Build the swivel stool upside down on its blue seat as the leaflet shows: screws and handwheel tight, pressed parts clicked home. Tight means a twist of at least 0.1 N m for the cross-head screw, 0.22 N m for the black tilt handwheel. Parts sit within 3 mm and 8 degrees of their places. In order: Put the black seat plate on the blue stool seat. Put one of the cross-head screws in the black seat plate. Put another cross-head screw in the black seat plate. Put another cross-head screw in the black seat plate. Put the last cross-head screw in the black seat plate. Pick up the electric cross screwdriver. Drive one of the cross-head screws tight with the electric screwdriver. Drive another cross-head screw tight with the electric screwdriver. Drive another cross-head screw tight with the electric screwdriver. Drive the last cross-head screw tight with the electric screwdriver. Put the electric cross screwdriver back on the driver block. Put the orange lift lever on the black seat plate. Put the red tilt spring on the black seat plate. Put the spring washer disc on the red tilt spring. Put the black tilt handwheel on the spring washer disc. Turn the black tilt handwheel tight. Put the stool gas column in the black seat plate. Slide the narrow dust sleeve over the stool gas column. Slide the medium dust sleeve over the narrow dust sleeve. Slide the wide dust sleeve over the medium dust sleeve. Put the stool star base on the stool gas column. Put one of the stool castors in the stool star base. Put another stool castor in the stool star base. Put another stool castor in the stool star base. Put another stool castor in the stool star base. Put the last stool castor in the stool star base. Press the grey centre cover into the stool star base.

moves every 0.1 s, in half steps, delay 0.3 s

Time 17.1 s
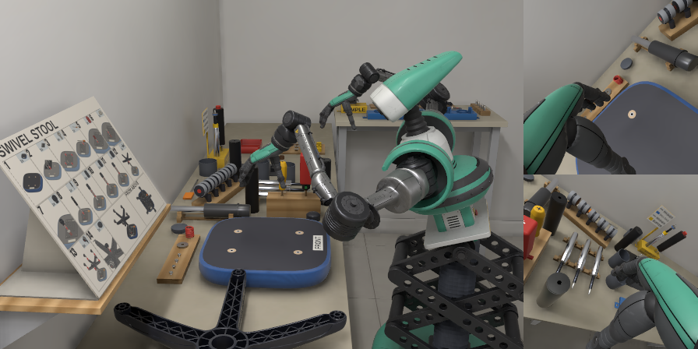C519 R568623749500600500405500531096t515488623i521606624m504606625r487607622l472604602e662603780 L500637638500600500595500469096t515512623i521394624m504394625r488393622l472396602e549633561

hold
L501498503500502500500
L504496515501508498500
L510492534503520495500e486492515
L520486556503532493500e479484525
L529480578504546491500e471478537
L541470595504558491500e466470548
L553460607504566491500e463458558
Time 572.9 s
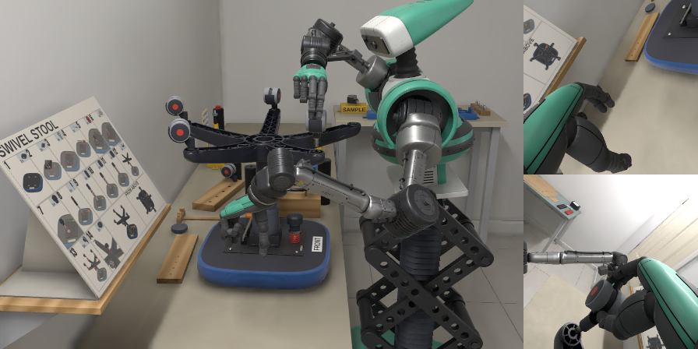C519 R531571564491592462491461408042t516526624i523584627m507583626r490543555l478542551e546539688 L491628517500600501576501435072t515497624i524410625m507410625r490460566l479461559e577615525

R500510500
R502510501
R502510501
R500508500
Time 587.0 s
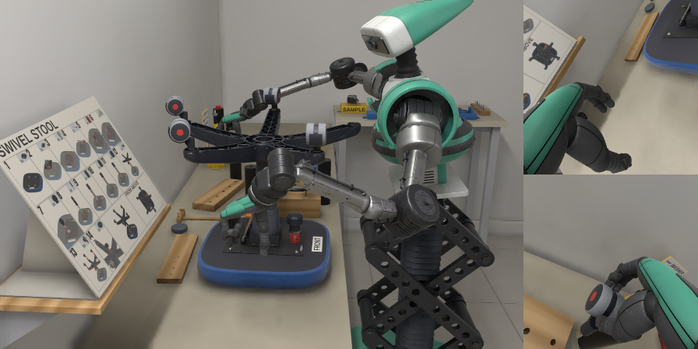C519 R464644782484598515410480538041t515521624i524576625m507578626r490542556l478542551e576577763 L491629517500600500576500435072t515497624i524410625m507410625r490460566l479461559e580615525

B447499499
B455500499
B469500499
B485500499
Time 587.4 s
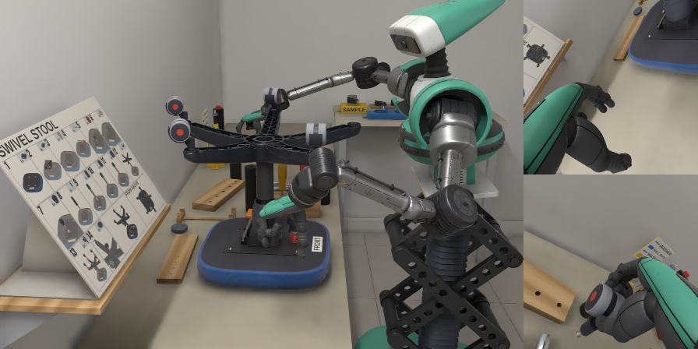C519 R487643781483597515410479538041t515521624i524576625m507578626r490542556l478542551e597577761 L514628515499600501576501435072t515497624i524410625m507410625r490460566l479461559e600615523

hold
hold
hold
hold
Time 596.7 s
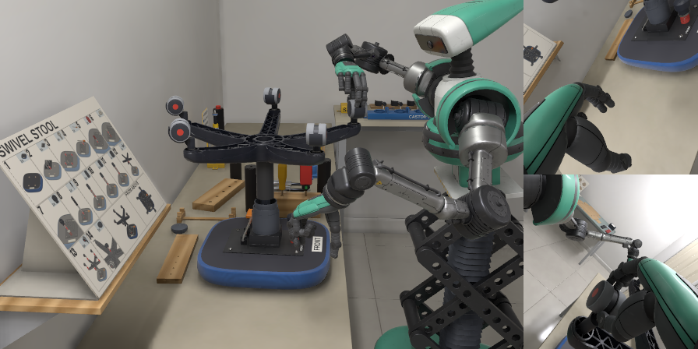C519 R565579631500593463515464408041t517526623i523581625m506582626r489543556l478542551e594561744 L527628515499600501576501435072t515497624i524410625m507410625r490460566l479461559e614615522

R498464517t500499500m500502500e511486505
R501440529498502499500t500498500i499502500m500502500e518480509
R510434538496504500500t499492501i500505500m500505500r500499502l500499501e523494518
R520454545487512500500t499483501i500510500m500509499r500499504l501497503e540522541
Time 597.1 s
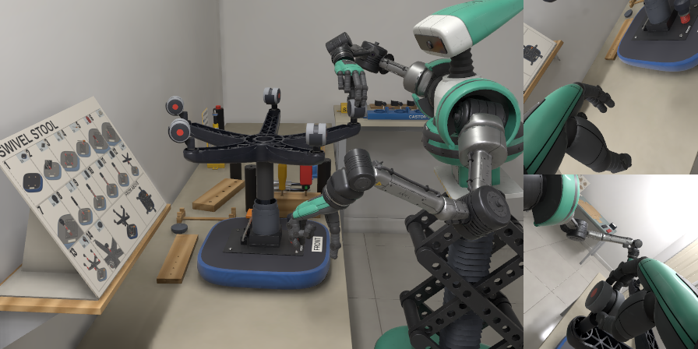C519 R565577632500593464515464408042t517525623i524582625m506582626r489543556l478542551e594560744 L527629514500600501576501435072t515497624i524410625m507410625r490460566l479461559e614615522

R528482553478520500500t499479501i500514500m500513499l500499504
R531500561473524500500t499481501i500513500m500512499r500499506l500499503
R527510568475526501500i500506500m500506499l500499506
R515514576485530499500t500495500i501500500m500500499r500499505
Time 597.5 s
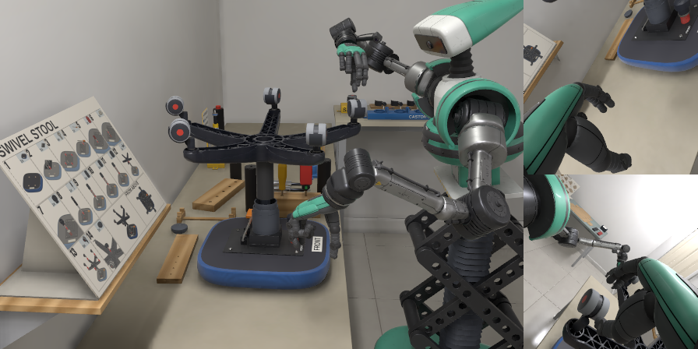C519 R568566640497591458509458410060t516514624i523589625m506589626r490542559l478540553e600560749 L527628515499600501576501435072t515497624i524410625m507410625r490460566l479461559e614615522

R502518583495534496500i500496500m500497500
R492522591500536491500i500496500m500497500
R485526597503536490500r500500501l501500501
R481528600502536492500
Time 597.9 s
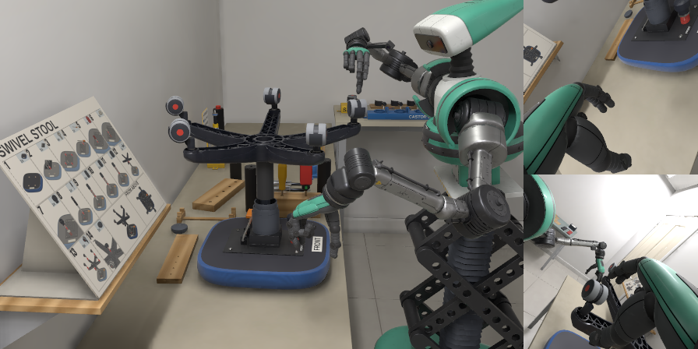C519 R571568655486583446490445417083t515499625i524598626m506597625r490541565l478539559e621570763 L527628515499600501576501435072t515497624i524410625m507410625r490460566l479461559e614615522

R480528601503536493500
R482528602503536493500
R481526600502538492500e570522493
R481526600502538492500
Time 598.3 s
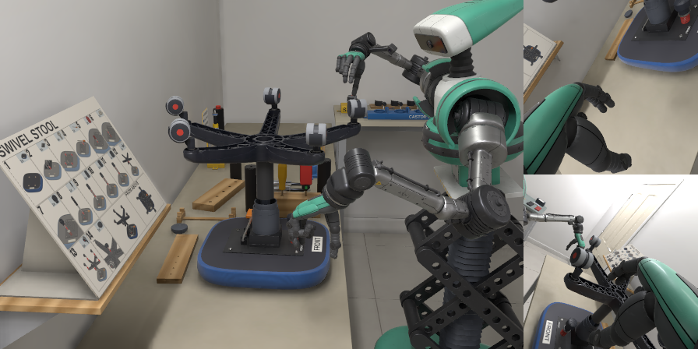C519 R568574676477584451465446423080t515499625i524594626m506595625r490540566l479539560e643576767 L527628515499600501576501435072t515497624i524410625m507410625r490460566l479461559e614615522

R481526600503536493500
R481528600504536491500
R482528598504538491500
R482526598503538493500
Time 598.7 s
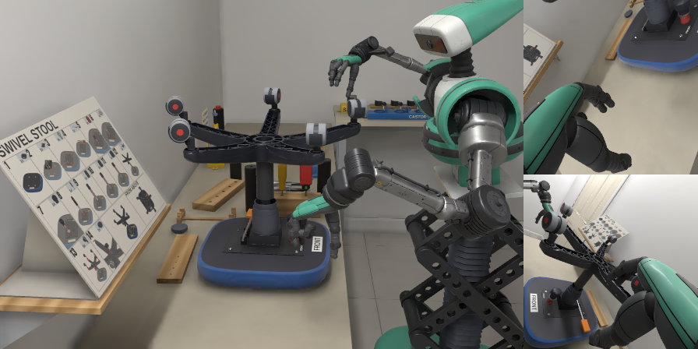C519 R563579698470586460442450436080t515499625i524594626m506595625r490541566l479539560e659581765 L527628515500600501576501435072t515497624i524410625m507410625r490460566l479461559e614615522

R479526599502536492500
R479526599502536492500
R479528599503538493500e516502494
R479526599503538493500e511498496
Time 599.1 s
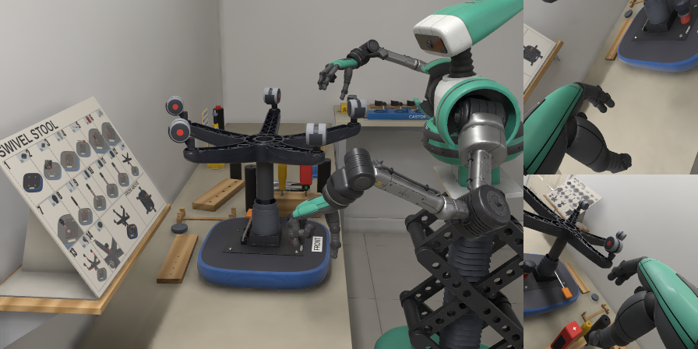C519 R558585720465589470424455454080t515499625i524594626m506595625r490541566l479539560e669581763 L527628515499600501576501435072t515497624i524410625m507410625r490460566l479461559e614615522

R479526599503538493500e505490498
R480526597503538493500e500488500
R480526597503536495500e495490502
R480526597501536494500e487488505
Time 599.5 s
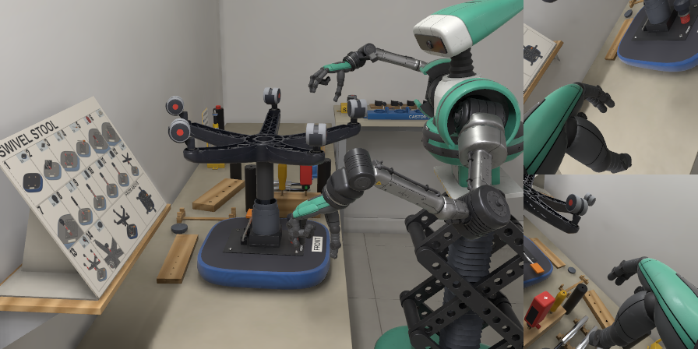C519 R554591741464591481411460476080t515499625i524594626m506595625r490541566l479539560e672581761 L527628515500600501576501435072t515497624i524410625m507410625r490460566l479461559e614615522

R478526596502538492500e483492507
R480524588503534493500
R483520576503530495500
R487516556502522496500
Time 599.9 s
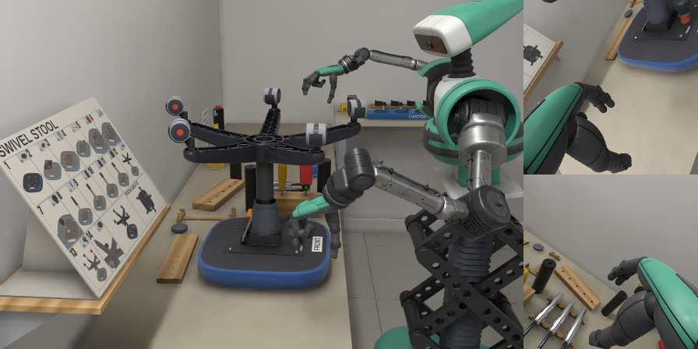C519 R549597763465593491406465501080t515499625i524594626m506595625r490541566l479539560e671578762 L527628515499600501576501435072t515497624i524410625m507410625r490460566l479461559e614615522

R490510535504514497500
R496504518503508499500
hold
hold
